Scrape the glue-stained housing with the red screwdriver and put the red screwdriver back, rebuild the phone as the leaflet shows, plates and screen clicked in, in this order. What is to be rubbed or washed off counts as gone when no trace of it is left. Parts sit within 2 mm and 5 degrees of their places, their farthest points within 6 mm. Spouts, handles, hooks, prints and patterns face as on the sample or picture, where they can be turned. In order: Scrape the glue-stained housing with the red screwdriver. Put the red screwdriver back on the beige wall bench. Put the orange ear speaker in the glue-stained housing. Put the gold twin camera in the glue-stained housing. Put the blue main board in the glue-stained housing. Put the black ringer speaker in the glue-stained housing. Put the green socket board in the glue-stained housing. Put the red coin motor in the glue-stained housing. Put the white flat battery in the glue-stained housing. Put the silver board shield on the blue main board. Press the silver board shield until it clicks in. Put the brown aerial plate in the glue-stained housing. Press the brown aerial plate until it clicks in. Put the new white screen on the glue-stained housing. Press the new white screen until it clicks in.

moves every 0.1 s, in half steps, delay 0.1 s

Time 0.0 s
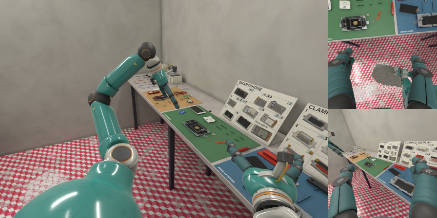C524 R560571341535506594593512465126t500425646i512574647m488574647e555617232 L509577446542590510526499403126t500575645i512426647m488426647e431575441

hold
R500496500 L500496500
R498486499e501500513 L498486499e491480492
R497472501e498494521 L497474501e484462487
R497460501501500498500e497482519 L497462501e485452490
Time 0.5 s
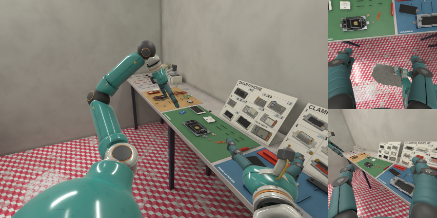C524 R559566341535506594593511465126t500425646i512574647m488574647e555616235 L508573446542590510526499404126t500575645i512426647m488426647e429571440

R498452499e496470517 L498454499501500498500e491448492
R498446499e498462518 L500446500e494448494
R498452499e496462514 L500450500e497452498
R499456502e493464510 L498456499498500499500e494454498
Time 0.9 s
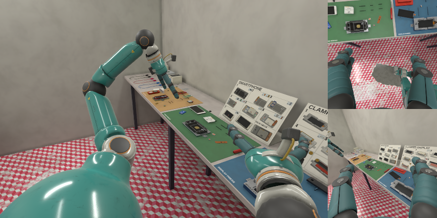C524 R559556341535506594593511465126t500425646i512574647m488574647e554608238 L508563446542590511526499404126t500575645i512426647m488426647e428560439

R500460500e491466503 L498462499e491456499
R498458499499500497500e491464503 L497460501e491454499
R498456499e489462505 L499458502e491452499
R497456501e488460504 L500456500501500498500e491452499
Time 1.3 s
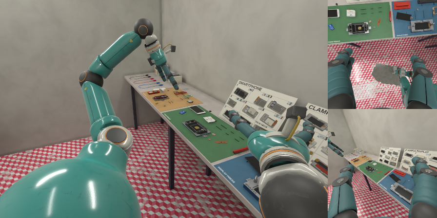C524 R558547341535505594593510465126t500425646i512574647m488574647e552600239 L508554446543590510526499404126t500575645i512426647m488426647e426550438

R497458501e486462503 L498458499e490454501
R499458502e483464501 L498458499e490452501
R500458500e481462499 L497458501e490448501
R500460500e479464498 L499460502e489450502
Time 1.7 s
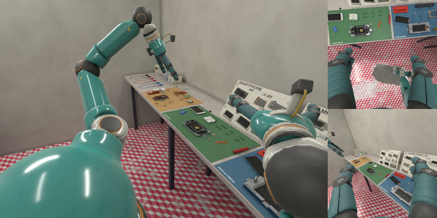C524 R558537341535505594593509465126t500425646i512574647m488574647e549592240 L507544446543589511526499404126t500575645i512426647m488426647e424539438

R500462500e477466499 L500462500e491450503
R500466500e472468498 L502464501e492450504
R502474501e468474498 L504470501e493452507
R507484500501500503500e462482496 L507480500499500502500e493456507
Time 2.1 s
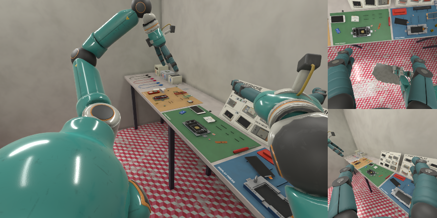C524 R558530341535505594593510465126t500425646i512574647m488574647e543585239 L508536446543590511526499404126t500575645i512426647m488426647e423529439

R511500502499500504500e473498501 L509496501499500504500e498470503
R509510501e489508505 L507506500
hold
R498494499
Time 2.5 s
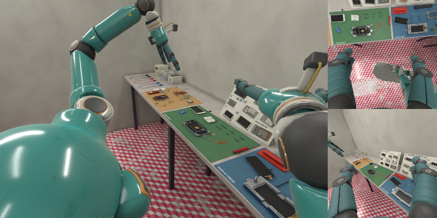C524 R560531341535506594593512465126t500425646i512574647m488574647e539585240 L509537446541591510526499404126t500575645i512426647m488426647e423525440

hold
E500560
hold
hold
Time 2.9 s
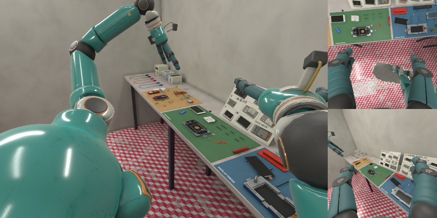C524 R560530341535506594593511465126t500425646i512574647m488574647e539585240 L509536446541590510526499404126t500575645i512426647m488426647e423525440

hold
hold
hold
hold
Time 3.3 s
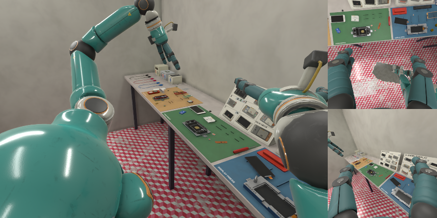C524 R560530341535506594593511465126t500425646i512574647m488574647e539585240 L509536446541590510526499404126t500575645i512426647m488426647e423525440

hold
B501503502
B503506504
B504509506
B506512507
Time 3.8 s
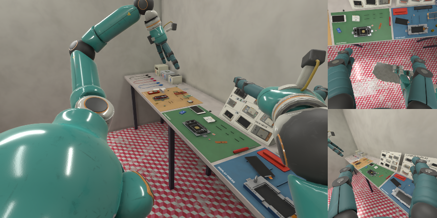C524 R560530345534506594593511466126t500425646i512574647m488574647e541585243 L508536450541590511528499404126t500575645i512426647m488426647e422525442

B507515509
B508517511
B509520513
B510523514
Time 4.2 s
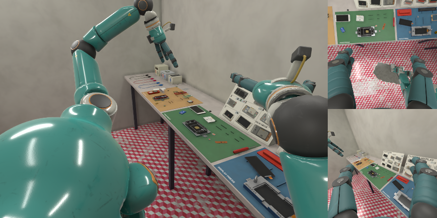C524 R561530355531506595594511469126t500425646i512574647m488574647e546585254 L506536458541590512530499405126t500575645i512426647m488426647e420525449

B511525515
B512527517
B513529518
B514531519
